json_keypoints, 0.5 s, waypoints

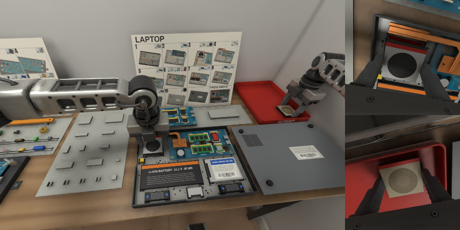R 509 -563 26, 0 0 -100, -100 -1 0, 63. L 378 33 46, 0 0 -100, 0 -100 0, 63. Base. Head -6 46. Camera 120 -8 441, 69 -7 -72, -10 -100 0
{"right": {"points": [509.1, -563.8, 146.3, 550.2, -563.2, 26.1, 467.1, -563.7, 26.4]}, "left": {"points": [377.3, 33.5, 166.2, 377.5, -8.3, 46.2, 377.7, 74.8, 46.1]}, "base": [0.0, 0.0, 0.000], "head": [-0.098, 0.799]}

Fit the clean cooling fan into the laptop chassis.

{"right": {"points": [509.1, -563.8, 148.7, 557.7, -562.8, 28.6, 459.6, -564.2, 28.9]}, "left": {"points": [377.0, 34.0, 166.7, 377.3, -5.2, 46.8, 377.5, 72.8, 46.6]}, "base": [-0.5, 0.0, 0.000], "head": [-0.097, 0.798]}
